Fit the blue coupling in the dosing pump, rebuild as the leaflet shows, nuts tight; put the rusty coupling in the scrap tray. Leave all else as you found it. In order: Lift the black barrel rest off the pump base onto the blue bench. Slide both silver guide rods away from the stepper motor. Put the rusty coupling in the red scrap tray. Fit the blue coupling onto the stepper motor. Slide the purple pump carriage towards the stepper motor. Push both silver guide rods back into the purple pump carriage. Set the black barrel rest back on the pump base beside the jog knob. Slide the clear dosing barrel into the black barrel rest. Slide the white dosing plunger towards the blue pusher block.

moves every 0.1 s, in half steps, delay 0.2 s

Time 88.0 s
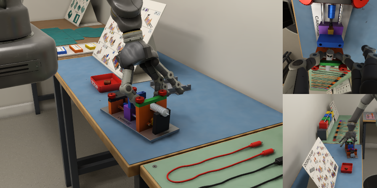C522 R504601484520594473580500560036t500469676i530601673m500528678r470610668e436453501

R496504506512500510500
R496504506515500511500r500496502
R496500506517500511500t500505499m500495499
R495500508518500513500e558472455
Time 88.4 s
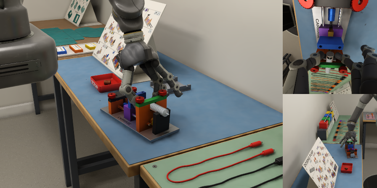C522 R503602485515597479580500560028t500472675i530601674m500523677r470603672e445448496

R494500507518500513500t500503500i500501499m500497500r500499500e557476453
R494500507515500511500t500503500i500500499m500497500e559478452
R496500506512500510500m500496500e553482454
R498500505512500508500
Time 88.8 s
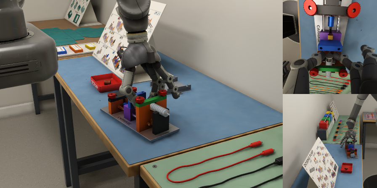C522 R501602487508599490580500560022t500475675i530600674m500520676r470600674e454444489

Rt500504499i500501500m500495499r500501500
Rt500503499i500503499m500497499r500503499
Rt500502500i500505498r500505497
Ri500506497r500506497
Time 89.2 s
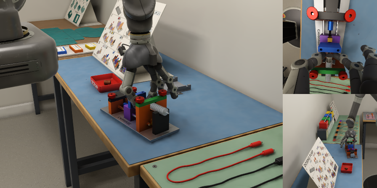C522 R501602488502600497580500560020t500476675i530601673m500519677r470601673e462442481

Rt500501500i500502499m500499500r500503499
R500498500t500501500i500497501r500498501
Rt500499500i500496502m500501500r500495503
Rt500497500m500502500r500496502
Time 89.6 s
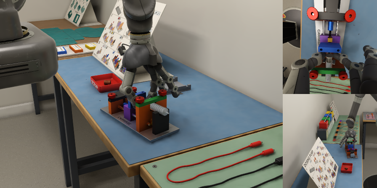C522 R501602488502600497580500560021t500475676i530606671m500520677r470607671e462441481

R499498498m500503500
R501498497495500498500
R503496497492500495500i500510494m500503500r500510494
R503496497491500493500i500515490m500503500r500516490
